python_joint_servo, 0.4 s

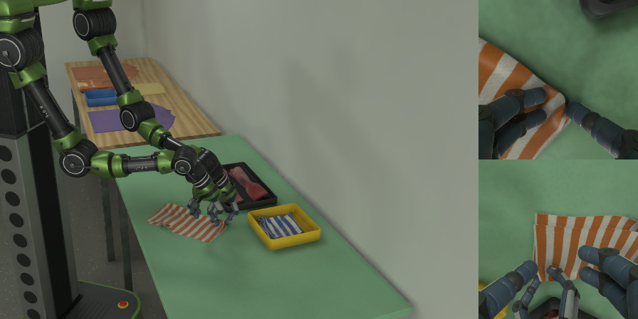R joints -10 18 81 6 -63 -165, 622 -82 101, -10 26 -96, -99 1 10, 40, tips 0 -29 146, 12 28 147, -12 28 146. L joints -21 27 54 -26 -50 -130, 649 27 16, -1 -7 -100, 96 28 -3, 18, tips 0 16 143, 12 -20 145, -12 -18 145. Torso joints 757. Base. Camera 1108 -1492 1014, -23 87 -43, 96 27 3
right.servo_j([-0.166, 0.318, 1.416, 0.109, -1.101, -2.877])
right.gripper.move(0.040)
right.move_thumb(0.000, -0.029, 0.146)
right.move_index(0.012, 0.028, 0.147)
right.move_middle(-0.012, 0.028, 0.146)
left.servo_j([-0.374, 0.475, 0.938, -0.455, -0.871, -2.262])
left.gripper.move(0.018)
left.move_thumb(0.000, 0.016, 0.143)
left.move_index(0.012, -0.020, 0.145)
left.move_middle(-0.012, -0.018, 0.145)
torso.move(0.757)
base.move(0.000, 0.000, 0.000)

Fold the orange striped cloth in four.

right.servo_j([-0.166, 0.318, 1.417, 0.109, -1.101, -2.877])
left.servo_j([-0.376, 0.476, 0.932, -0.440, -0.881, -2.270])
left.gripper.move(0.000)
left.move_thumb(0.000, 0.005, 0.139)
left.move_index(0.012, -0.008, 0.142)
left.move_middle(-0.012, -0.007, 0.143)
